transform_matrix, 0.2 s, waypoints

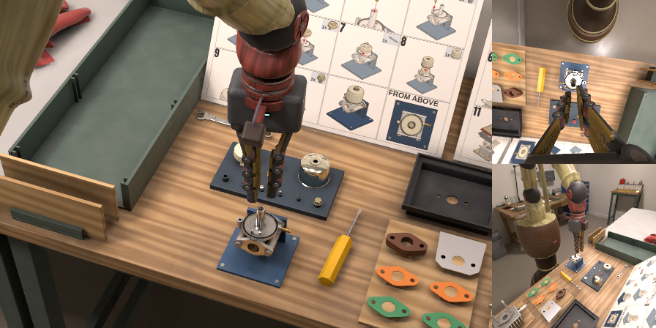R 566 -173 131, 0 0 -100, -7 100 0, 12. Base. Camera -183 -324 947, 68 16 -71, 25 -97 2
matrix: -0.997 -0.074 0.002 0.566 -0.074 0.997 -0.005 -0.173 -0.002 -0.005 -1.000 0.131; gripper: 0.012
base: 0.000 0.000 0.000

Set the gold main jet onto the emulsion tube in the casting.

matrix: -0.932 -0.362 0.002 0.593 -0.362 0.932 -0.004 -0.167 -0.001 -0.004 -1.000 0.121
